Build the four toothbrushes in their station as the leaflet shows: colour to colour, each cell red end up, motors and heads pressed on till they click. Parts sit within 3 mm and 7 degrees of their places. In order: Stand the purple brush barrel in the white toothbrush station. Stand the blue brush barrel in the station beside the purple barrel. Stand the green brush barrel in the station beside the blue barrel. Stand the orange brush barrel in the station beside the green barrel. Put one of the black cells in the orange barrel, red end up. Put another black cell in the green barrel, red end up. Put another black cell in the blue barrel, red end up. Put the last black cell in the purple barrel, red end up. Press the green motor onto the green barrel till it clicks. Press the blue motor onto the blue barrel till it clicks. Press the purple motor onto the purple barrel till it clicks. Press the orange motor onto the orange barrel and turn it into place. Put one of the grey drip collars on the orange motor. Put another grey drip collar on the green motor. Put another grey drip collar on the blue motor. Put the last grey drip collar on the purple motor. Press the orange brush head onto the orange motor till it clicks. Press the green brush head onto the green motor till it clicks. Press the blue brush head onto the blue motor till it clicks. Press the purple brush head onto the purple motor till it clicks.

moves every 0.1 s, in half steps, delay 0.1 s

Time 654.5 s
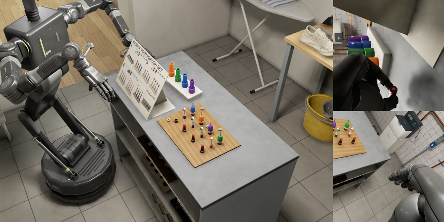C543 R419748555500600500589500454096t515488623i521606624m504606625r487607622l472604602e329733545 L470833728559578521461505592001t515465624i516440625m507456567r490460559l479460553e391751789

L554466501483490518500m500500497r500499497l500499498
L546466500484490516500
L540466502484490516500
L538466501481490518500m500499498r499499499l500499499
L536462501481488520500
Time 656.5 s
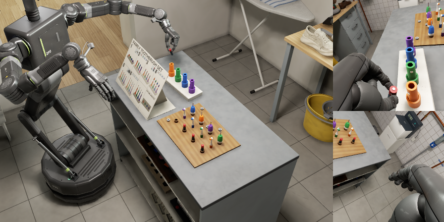C543 R419748555500600500589500454096t515488623i521606624m504606625r487607622l472604602e329733545 L496799718487590458414511550002t515464624i516440625m507455563r490458556l478458551e408754775

L501492462476486525500
L502496460477484523500
L501502462479486521500
L501512466483490518500
L501516478488494511500t500496499i500504499r500499500
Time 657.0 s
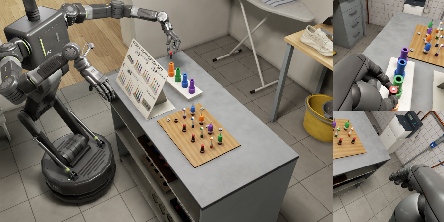C543 R419748555500600500589500454096t515488623i521606624m504606625r487607622l472604602e329733545 L496799706475574438407500537002t515464624i516440625m507455563r490458556l478458551e412758768

L499518490m500501502r500499501l500500501
L496510497498498500500r500500501l500501502
Lm500501502r500500502
L496498499
hold
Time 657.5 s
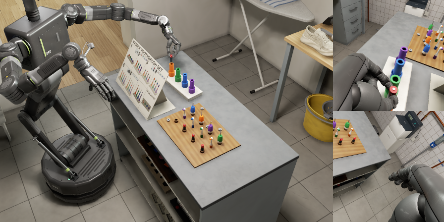C543 R419748556500600500589500454096t515488623i521606624m504606625r487607622l472604602e329733545 L496802705475572435406499535002t515465624i516440625m507456565r490458558l478459553e412760768

E500499
E500485
E500458
E500425
E500401
E500393
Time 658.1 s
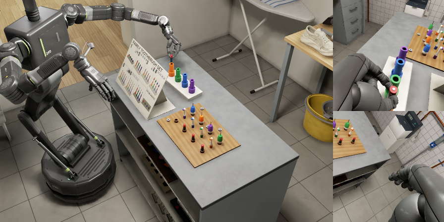C543 R419748555500600500589500454096t515488623i521606624m504606625r487607622l472604602e329733545 L497802705475572435406499535002t515465624i516440625m507456565r490458559l478459553e412760767

E500406
E500436
hold
hold
hold
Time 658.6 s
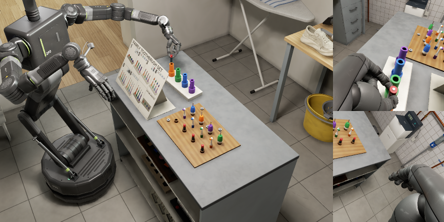C543 R419748555500600500589500454096t515488623i521606624m504606625r487607622l472604602e329733545 L497802705475572435406499535002t515465624i516440625m507456565r490458559l478459553e412760767

hold
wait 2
L498502500
L498506500498500500500
L496508499
L496508499498500498500
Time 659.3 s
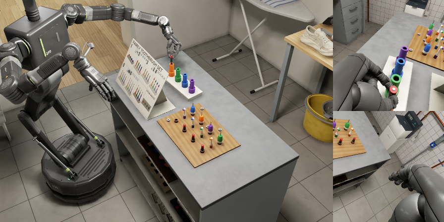C543 R419748555500600500589500454096t515488623i521606624m504606625r487607622l472604602e329733545 L497803705475571435407499535002t515465624i516440625m507456565r490458559l478459553e412761767

L496510499498500498500e504500499
L496512499
L498508500
L498506498
hold
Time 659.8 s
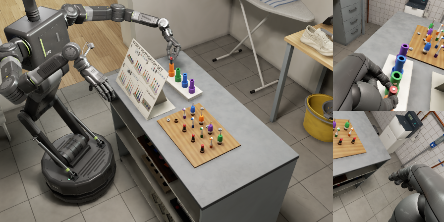C543 R419748555500600500589500454096t515488623i521606624m504606625r487607622l472604602e329733545 L497807705475571434407501535002t515465624i516440625m507456565r490458559l478459553e412762767

L496500499
hold
hold
L498506500
L498514500
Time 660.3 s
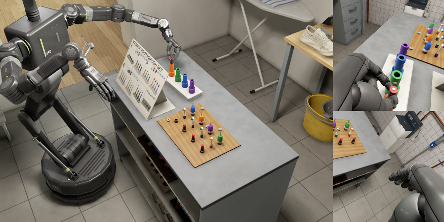C543 R419748556500600500589500454096t515488623i521606624m504606625r487607622l472604602e329733545 L496807705475571434407501535002t515465624i516440625m507456565r490458559l478459553e412762767

L496516497
L498514498
L498512500
L496508499
L496502499
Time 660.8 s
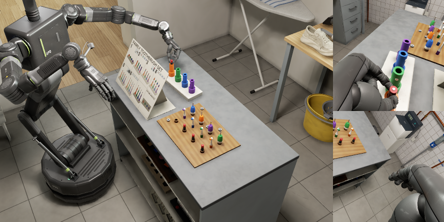C543 R419748555500600500589500454096t515488623i521606624m504606625r487607622l472604602e329733545 L497812705475571434407501536002t515465624i516440625m507456565r490458559l478459553e412764765

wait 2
Lt500498499i500502499
L498496500t501500500i500501500
L498494500t500501500i500499500
Lt500502500i500498500
L496492499t500502500i500498500
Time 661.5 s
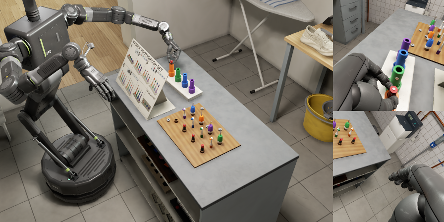C543 R419748555500600500589500454096t515488623i521606624m504606625r487607622l472604602e329733545 L497812705475571434407501535004t515466624i515439625m507456565r490458559l478459553e412764765

L496486499t500503500i500497500
L496472499t500508500i499493500m500500502r500501502l500500502
L492458499502502498500r500502503
L478446501511506495500t500506500m499501507r500501503l501502503
L459438502519510493500l501502503
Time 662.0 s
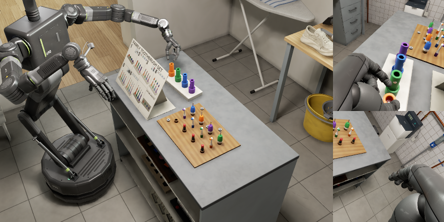C543 R419748555500600500589500454096t515488623i521606624m504606625r487607622l472604602e329734545 L495805705475573437407501537015t515474624i515431625m507456568r490459561l478460555e411760769

L443428504524512489500r500500502l501501503
L434420507528514488500m500500502r500500502
L432418509530514488500m500499502r500500502l500500502
L432418507528514486500r500500502
L430420507528516484500l500500502
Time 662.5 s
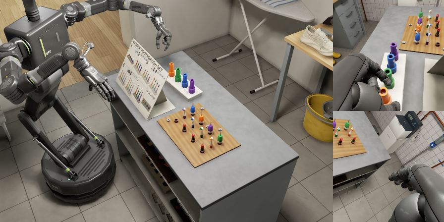C543 R419748556500600500589500454096t515488623i521606624m504606625r487607622l472604602e329733545 L481787708478588457411500547017t515476624i515430625m506457573r490459564l479461558e404749780

L430424507528516484500r500500501
L426430506527516483500m500500501r500501501
L423436503527516483500
L423450502525514483500
L425466500522514485500
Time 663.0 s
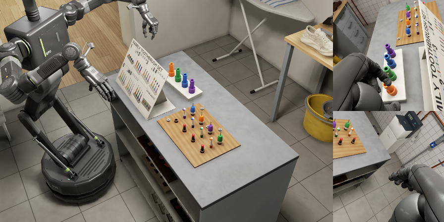C543 R419748555500600500589500454096t515488623i521606624m504606625r487607622l472604602e329734545 L462770711489598483419501558017t515476624i515430625m506457574r490460566l478461560e395740787

L434478499520512489500
L446490497516510490500
L456498496511508491500
L464502497509506493500
L478500497
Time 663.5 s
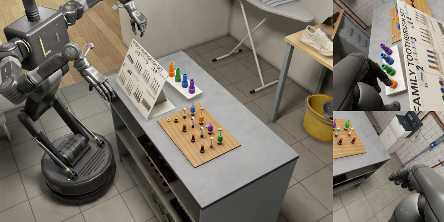C543 R419748555500600500589500454096t515488623i521606624m504606625r487607622l472604602e329734545 L447767711500600500425500566017t515476624i515430625m506457574r490460566l478461560e388736792

L490498499
hold
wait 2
Lt500504501i501495501m500500504
Lt500515502i500483502m499496521
Lt500527501i506472501m498475543
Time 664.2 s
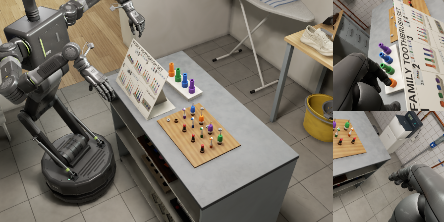C543 R419748555500600500589500454096t515488623i521606624m504606625r487607622l472604602e329734545 L446767711500600500425500566018t515476624i515429625m506457575r490460566l478461560e388736792

Lt501531499i505474499m499451546
Lt501523497i507482497m501443529
Li505491497m502464508
Lm502480500
Lm501492499
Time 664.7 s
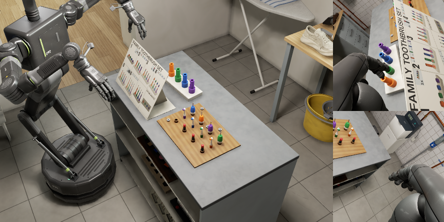C543 R419748555500600500589500454096t515488623i521606624m504606625r487607622l472604602e329734545 L446767711500600500425500566096t515511623i522397625m506401626r490460566l478461560e388736792

hold
hold
B502498501
B505494503
L499498496 B509490505
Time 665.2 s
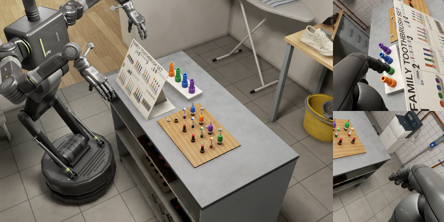C543 R419747556500600500589500454096t515488623i521606624m504606625r487607622l472604602e329734544 L446767711500600500425500566096t515512623i524398626m507393625r490460566l478461560e388736792

B513486507
B518481509
B521477511
B524474513
B527470515
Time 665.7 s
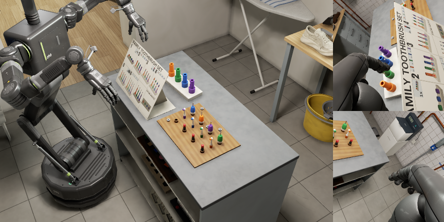C543 R425747547500600500590500457096t515488623i521606624m504606625r487607622l472604602e336734533 L448767703500600500423500564096t515512623i524398626m507393625r490460566l478461560e388736782

B531466516
B534464518
B537462519
B540458521
B542455522
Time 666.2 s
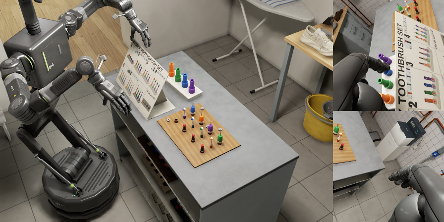C543 R440747530500600500593500463096t515488623i521606624m504606625r487607622l472604602e352734511 L453767687500600500419500558096t515512623i524398626m507393625r490460566l478461560e388736762

B544453523
B546451524
B548450525
B549449526
B550448526
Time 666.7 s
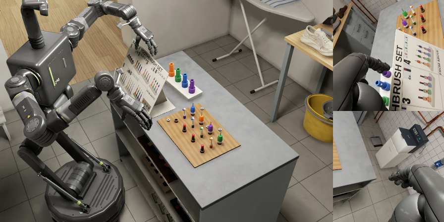C543 R466747505500600500596500472096t515488623i521606624m504606625r487607622l472604602e383734474 L463767662500600500414500550096t515512623i524398626m507393625r490460566l478461560e391736728

B550447526
B551446527
B551446527
B551447527
B550447526
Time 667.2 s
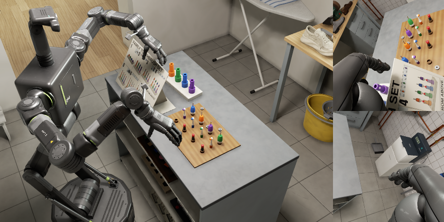C543 R492747484500600500598500481096t515488623i521606624m504606625r487607622l472604602e409734449 L474767641500600500409500542096t515512623i524398626m507393625r490460566l478461560e396736702

B550447526
B548450525
B546452524
B544453524
B542455523
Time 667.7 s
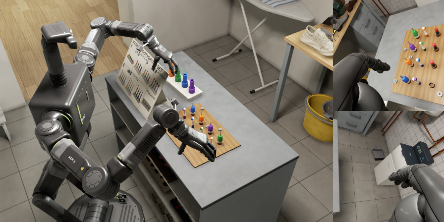C543 R521748464500600500600500491096t515488623i521606624m504606625r487607622l472604602e442734422 L489767619500600500406500533096t515512623i524398626m507393625r490460566l478461560e404736673

B541457521
B539460520
B535463518
B532466517
B528469515
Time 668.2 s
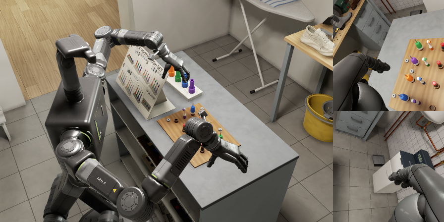C543 R549748450500600500600500499096t515488623i521606624m504606625r487607622l472604602e475734399 L503767601500600500403500525096t515512623i524398626m507393625r490460566l478461560e415736646

B525473514
B522476512
B518480510
B514485507
B511489505
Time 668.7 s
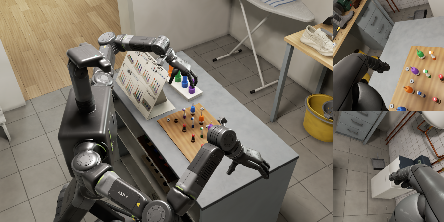C543 R563748443500600500600500504096t515488623i521606624m504606625r487607622l472604602e491733390 L511767592500600500402500520096t515512623i524398626m507393625r490460566l478461560e420736634

B507492503
hold
hold
hold
hold
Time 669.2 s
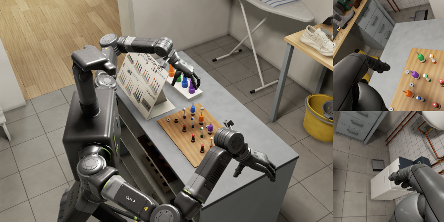C543 R566748442500600500600500505096t515488623i521606624m504606625r487607622l472604602e493733388 L513767590500600500402500520096t515512623i524398626m507393625r490460566l478461560e421736632

hold
hold
hold
hold
hold
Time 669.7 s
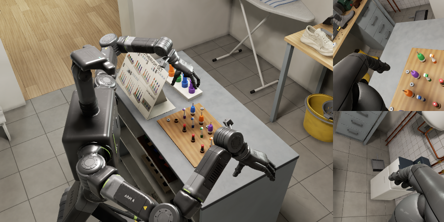C543 R566748442500600500600500505096t515488623i521606624m504606625r487607622l472604602e493734388 L513767591500600500402500520096t515512623i524398626m507393625r490460566l478461560e422736632

E500501
E503513
E508533
E512547
E511543
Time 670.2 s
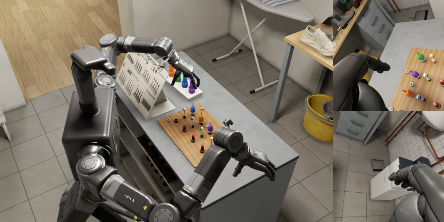C543 R566748442500600500600500505096t515488623i521606624m504606625r487607622l472604602e493734388 L512767591500600500402500520096t515512623i524398626m507393625r490460566l478461560e422736632

hold
hold
hold
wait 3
L500498497i500498499m500501500
L505504485500502500500t500494501i500504500m500506500
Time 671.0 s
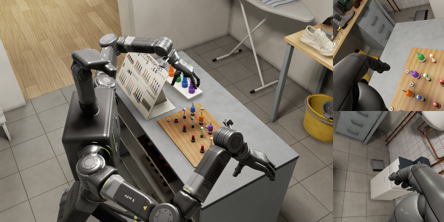C543 R566748442500600500600500505096t515488623i521606624m504606625r487607622l472604602e493734388 L512767591500600500402500520096t515512623i524398626m507393625r490460566l478461560e422736632

L509512474500506500500t500489502i500509500m500512500
L516530463500512500500t500487501m500512500
L521548454500518500500t499487500m500512500
L523564449500526500500t500490500i500505499m500512500
L524568447500532500500t500489500i500509499m500512500
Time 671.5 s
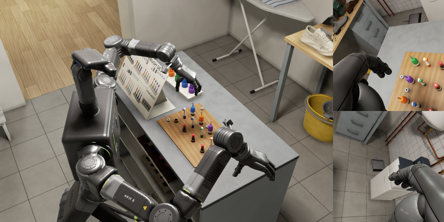C543 R566748442500600500600500505096t515488623i521606624m504606625r487607622l472604602e493734388 L516774584500600500404500528075t515498625i524408626m507407625r490460566l478461560e428739632

L524568447501534498500t500488500i500510500m500512500
L523564449501536498500t500489500i500511500m500512500
L522562453498534499500t500490500i500512500m500511500
L522560453498534499500t500492500i500511500m500505500
L520562452500536500500t500497500i500505500m500504500
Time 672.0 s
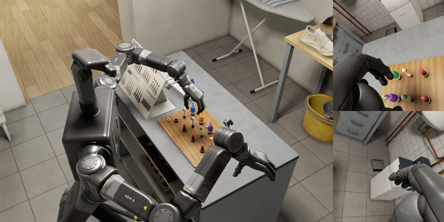C543 R566748442500600500600500505096t515488623i521606624m504606625r487607622l472604602e493734388 L523793569500600500419500558039t515481625i523425626m507428625r490460566l478461560e443750629

L522562450500536500500t500497500i500503500
L523564449500534497500t500495499i500503499m500504499l501500499
L523566449500534497500t500498500i500501500m499500500l501500500e550538472
L520562452500530500500m500499500
L518556457500524500500
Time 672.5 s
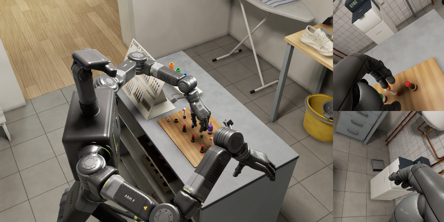C543 R566748442500600500600500505096t515488623i521606624m504606625r487607622l472604602e493734388 L529810558500600500439500580029t515475624i523431625m506431625r490460566l479461559e454759624

L512548468500516500500t500501500
L508538478501510498500
L505530488
L501524493
L500514497498500499500
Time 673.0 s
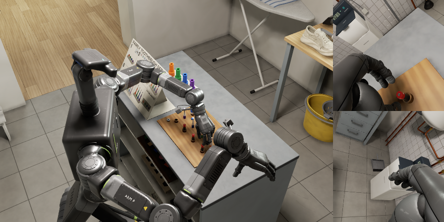C543 R566748442500600500600500505096t515488623i521606624m504606625r487607622l472604602e493733388 L533823550500600501451499587032t515477624i524430626m507429625r490460566l479461560e462767617

hold
hold
hold
L497512500t500497500i500503500m500503500
L497524500t500494500i500506500m500505500
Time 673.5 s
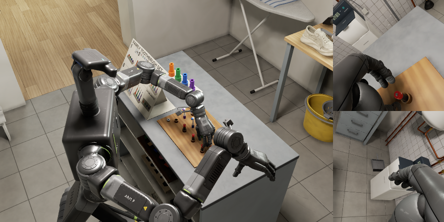C543 R566748442500600500600500505096t515488623i521606624m504606625r487607622l472604602e493733388 L533824550500600500451500587032t515477624i524430626m507429625r490460566l479461560e461767617

L497528500
L497522500t500495500i500506500m500505500
L497512500t500496500i500506500m500505500
Lt500496500i500506500m500505500
Lt500495500i500506500m500505500
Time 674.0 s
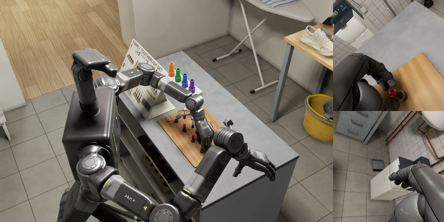C543 R566748442500600500600500505096t515488623i521606624m504606625r487607622l472604602e493733388 L533830550500600500451500587016t515469625i524439626m506437625r490460566l479461560e461769616

Lt500495500i500506500m500505500
Lt500495500i500506500m500505500
Lt499500500i500507500m500503500
Lt500495498i499503499m500502499
L498496499t501489496i499503497m499504497r500499498l500500498
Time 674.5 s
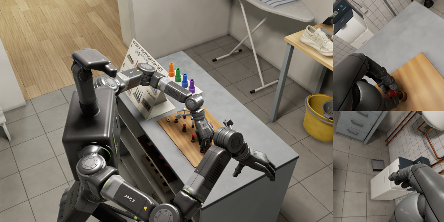C543 R566748442500600500600500505096t515488623i521606624m504606625r487607622l472604602e493733388 L533830550500600500451500587007t515467625i524446627m507442626r490460566l479461560e461769616

L498484499t502484495i499504497m499505497r500500497
L499468502t502486495l501500497
L498450509500498500500t501488496i498506498m500507497r500500497
L494436519500494500500r500500497l501499497
L488432545500490500500t500490497
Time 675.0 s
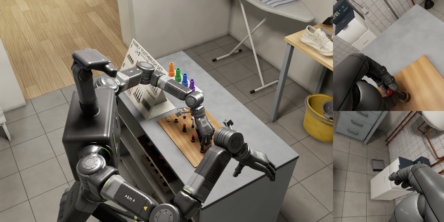C543 R566748442500600500600500505096t515488623i521606624m504606625r487607622l472604602e493733388 L533823551500600500450500587003t516462624i524446625m506441625r490460562l479461556e460766618

L483434572500484500500i499505498r500500497l500500498
L479448592500480500500l500500498
L477460601500478500500e438448536
L477468607499476502500r500499498l500499498
L479472608500474500500
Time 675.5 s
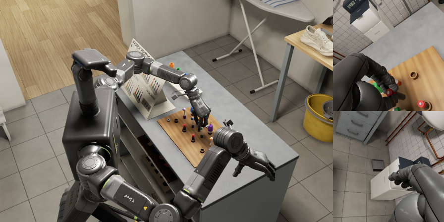C543 R566748442500600500600500505096t515488623i521606624m504606625r487607622l472604602e493733388 L528809573501600500437500577004t515463624i524447625m506441625r490460559l479460553e444753628

L477478610502472501500
L476480608502470501500r500499499l500499499
L477480610500468500500
L476482608500468500500
L476480608500468500500m500508496r499499499l500499499
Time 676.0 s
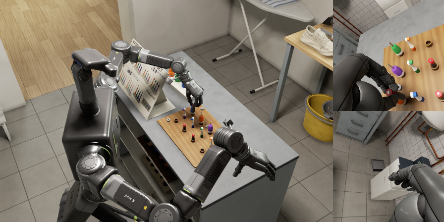C543 R566748442500600500600500505096t515488623i521606624m504606625r487607622l472604602e493734388 L523804602500600500418500557004t515463624i524447625m506441625r490458557l478459551e428742632

L476480608502468501500
L477480607502468501500
L476480608501466498500
L477480607501468498500
L476480608500468500500
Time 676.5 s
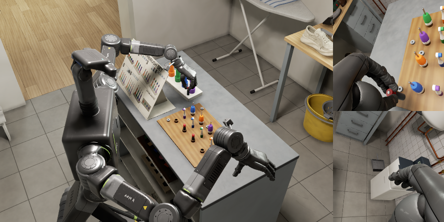C543 R566748443500600500600500505096t515488623i521606624m504606625r487607622l472604602e493734388 L517799632500600500405500530004t515463624i524447625m506442625r490458556l478458551e419735632

L476480605500468500500
L477480607502470501500
L477480607502472501500
L477480607503474500500
L477482607501476498500
